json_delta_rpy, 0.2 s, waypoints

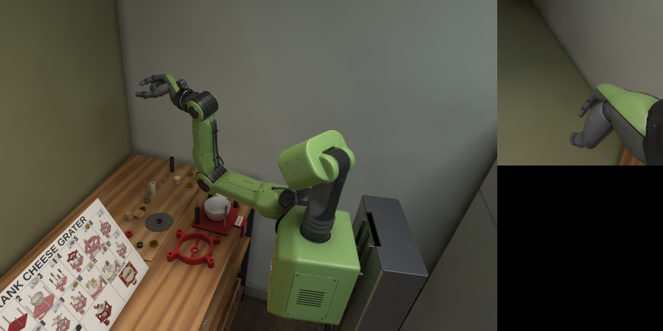R 573 -395 1414, 97 5 -24, 11 -96 24, 22, tips 15 21 124, 15 72 125, 7 44 74, -10 40 66. Base. Camera 190 594 1849, 3 -83 -56, -99 -10 9

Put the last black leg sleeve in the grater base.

{"arm": {"position": {"x": 29.3, "y": -34.8, "z": -27.5}, "rotation": {"roll": 1.6, "pitch": 3.9, "yaw": -2.2}, "thumb": {"thumb_x": 0.1, "thumb_y": -0.2, "thumb_z": 0.0}, "index": {"index_x": -0.1, "index_y": -0.6, "index_z": 0.1}, "middle": {"middle_x": -0.4, "middle_y": -0.2, "middle_z": -0.4}, "ring": {"ring_x": 0.0, "ring_y": 0.0, "ring_z": -0.6}}}
